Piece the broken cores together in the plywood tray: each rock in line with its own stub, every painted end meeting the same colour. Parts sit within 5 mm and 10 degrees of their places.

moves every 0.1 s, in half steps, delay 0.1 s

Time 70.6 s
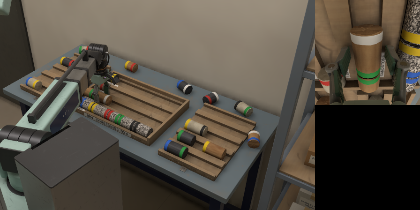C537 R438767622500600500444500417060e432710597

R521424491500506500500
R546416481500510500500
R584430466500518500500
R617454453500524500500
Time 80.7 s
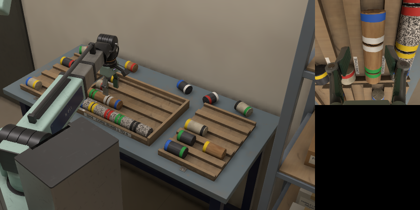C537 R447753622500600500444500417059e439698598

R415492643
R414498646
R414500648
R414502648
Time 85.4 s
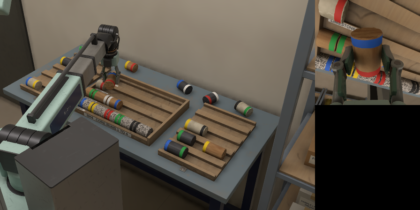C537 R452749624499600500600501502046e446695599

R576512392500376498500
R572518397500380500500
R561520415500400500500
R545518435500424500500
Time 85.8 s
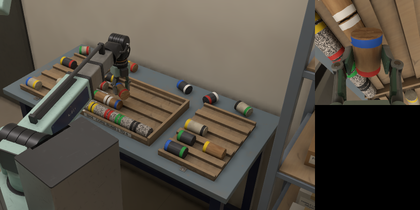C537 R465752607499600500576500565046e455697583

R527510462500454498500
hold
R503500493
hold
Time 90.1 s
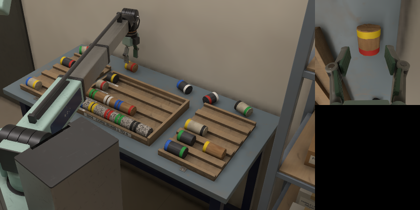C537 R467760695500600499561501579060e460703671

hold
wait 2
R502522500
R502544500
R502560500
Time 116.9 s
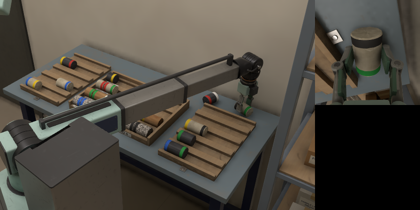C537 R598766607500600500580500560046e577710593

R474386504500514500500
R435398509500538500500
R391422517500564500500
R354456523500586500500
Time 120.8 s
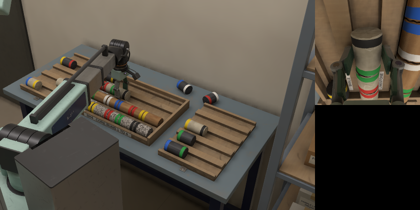C537 R460767630500600500444500417060e451710607

hold
hold
R500478500
R502454498
R516428488
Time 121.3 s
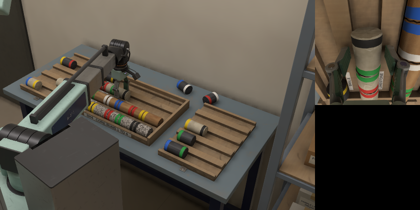C537 R460764630500600500444500417060e451708607

R537418473
R570430450
R597454428
R617478413
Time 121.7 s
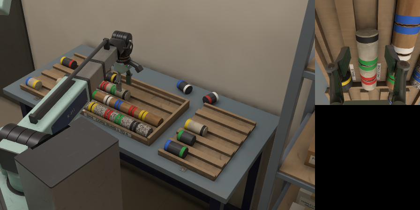C537 R467753625500600500444500417060e459698601

R626492405
R630498403
R631500401
R631500401
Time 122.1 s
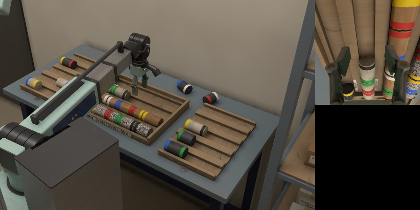C537 R490752608499600500444500417060e476697587

R631500401
R632500403
R630500403
R630502403
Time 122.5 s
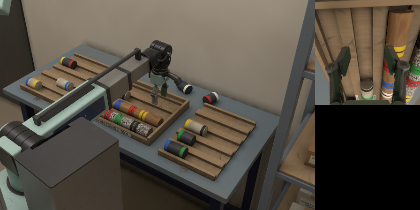C537 R511752592499600500444500417060e495697574

R630506403
R626514405
R619524410
R597526428
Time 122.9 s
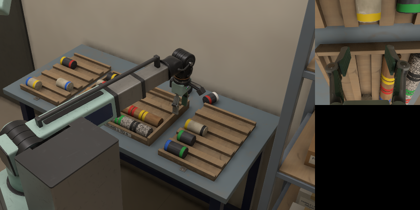C537 R532754577499600500444500417060e513698561

R571524445
R542516470
hold
hold
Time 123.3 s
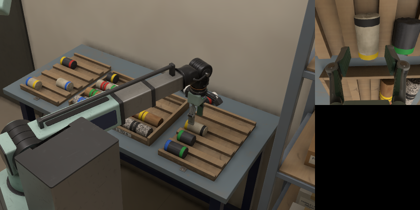C537 R541757570499600500444500417060e521701555

hold
hold
R498522500
R498542498
R498560498
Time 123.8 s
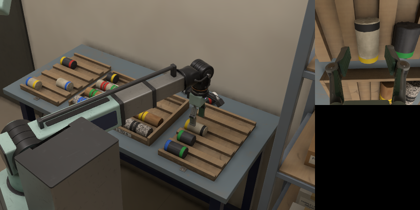C537 R541758570500600500444500417060e521703555

R500558498
R500542500
R500522500
hold
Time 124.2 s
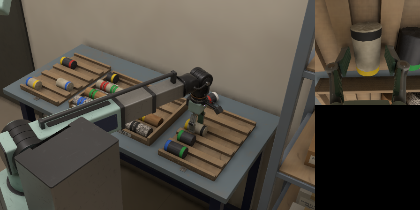C537 R541767569500600500444500417060e521710555

R500500500500500500475
R500500500
hold
hold
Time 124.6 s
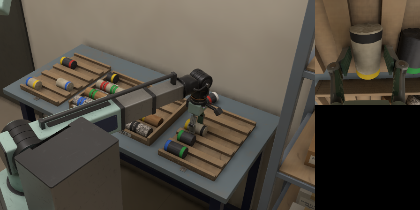C537 R541767569500600500444500417047e521710555

hold
hold
R500474500500500500490
R496446503500498500500
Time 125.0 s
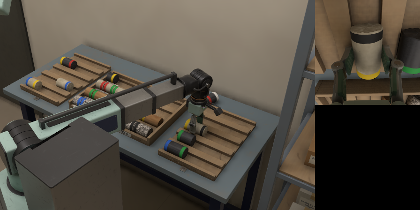C537 R541766569500600500444500417046e521710555

R485414510500480500500
R469400523500456500500
R447414540500424500500
R431440554500400500500
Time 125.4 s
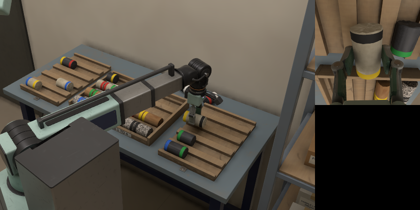C537 R536752573500600500468500405046e517698558

R418470562500384500500
R415486567500378500500
R413494567500376500500
R415498567500376500500
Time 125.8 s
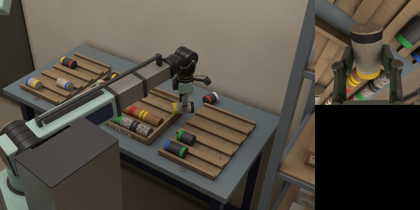C537 R522749584500600500535500407046e505695566

R415498567500376500500
R414498565500376502500
R414498565500374502500
R414498565500374502500
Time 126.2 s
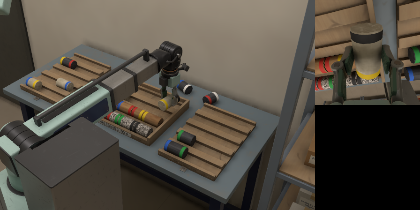C537 R508749595500600500588500452046e493695575

R415498567500374500500
R413498567500376500500
R413502567500376500500
R412508565500376502500
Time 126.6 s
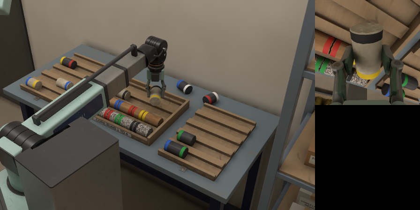C537 R494750606500600499598500520046e481695584

R416514564500378502500
R420518562500382502500
R433518552502402500500
R449514540502426500500
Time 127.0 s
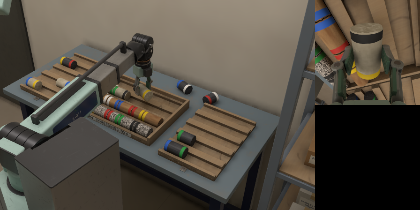C537 R481753616500600500567500574046e470698593

R469508523502456500500
R485502510500478500500
hold
hold
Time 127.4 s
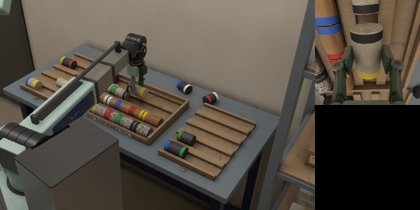C537 R478754618500600500556500583046e466699595

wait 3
R500514500
R498534502
R496554503
R494562503
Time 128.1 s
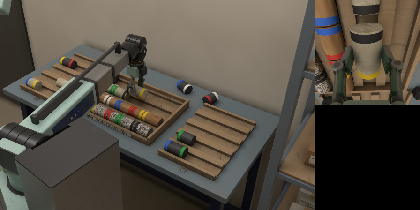C537 R478759618500600500556500583046e466703596

R494556503
R492544503
R495524505
R496512503500500500513
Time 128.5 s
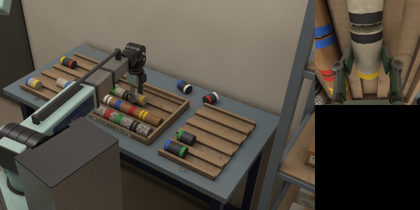C537 R477766618500600500556500583046e465710596

hold
hold
hold
hold
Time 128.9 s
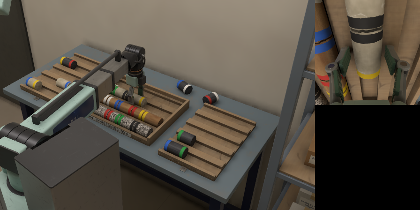C537 R477767619500600500556500583060e465710596

hold
R500474500
R496448501
R473422506
R443416514
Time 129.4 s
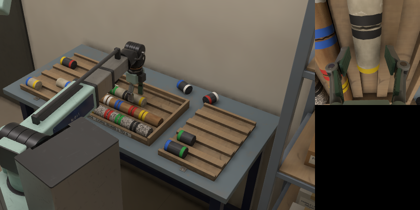C537 R476761619500600500556500583060e465705597

R400434524
R365458533
R342482539
R332494542
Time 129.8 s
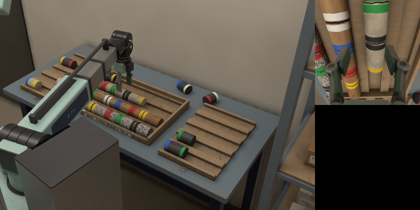C537 R454752624501600500556500583060e448697600

R330498542
R328500543
R328500543500498502500
R328500543
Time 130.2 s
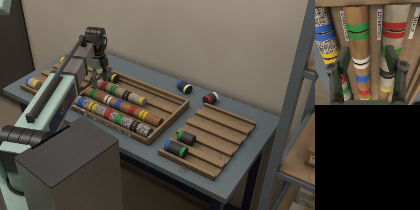C537 R429752630501600500556500583060e425697606

R328500543
R328500543
R328500543
R328500543
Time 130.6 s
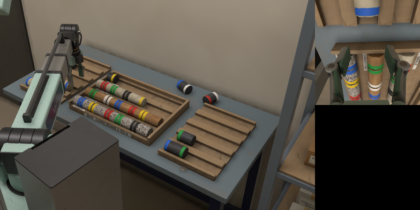C537 R401752637501600500555500583060e401697612

R328502543
R328504543
R332514542
R342522539
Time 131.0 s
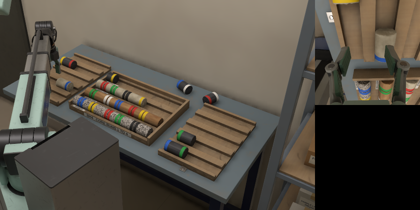C537 R373752644501600500555500583060e377697620

R369528533
R402526524
R443518514
hold
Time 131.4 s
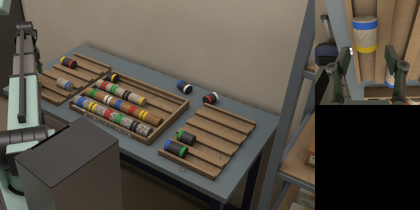C537 R355757649501600500555500583060e361701625

R492502501
hold
hold
R500520500
R500542502500502500500
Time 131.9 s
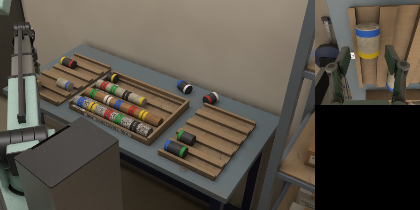C537 R354758649500600500555500583060e360701625

R500560502
R500560502
R500542500
hold
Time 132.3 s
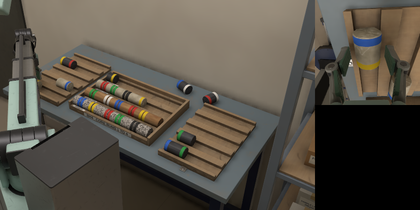C537 R354766649500600500556500583060e360709625

hold
R500500500500500500475
hold
hold
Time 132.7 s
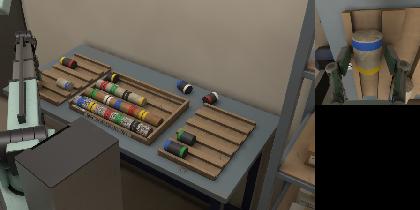C537 R354767649500600500556500583047e360710625

hold
hold
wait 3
R500476500
R502450500500502500500
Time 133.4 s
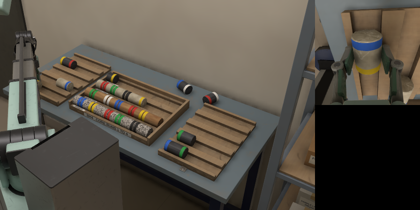C537 R354767649500600500556500583046e360710625

R515418494500510500500
R537400489500522500500
R576412477500546500500
R612438466500570500500
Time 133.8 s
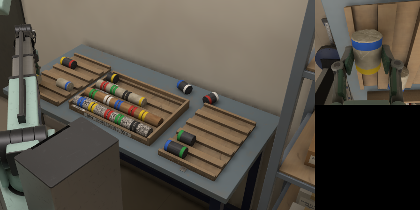C537 R359753648500600500564500576046e364698624

R641468456500590500500
R655486452500600500500
R660494449500604500500
R663498451500606500500
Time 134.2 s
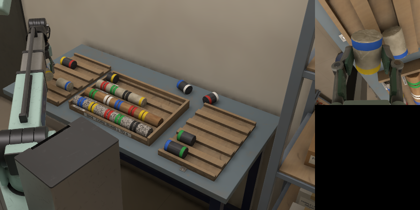C537 R379749641500600500592500540046e386695616

R665498450500606500500
R665498450500606498500
R664500448500604498500
R664500448500604498500
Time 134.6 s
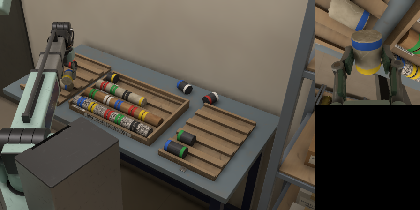C537 R406749633499600500598501481046e409695607

R664500448500604500500
R663498451500606500500
R663498451500606500500
R663498451500606498500
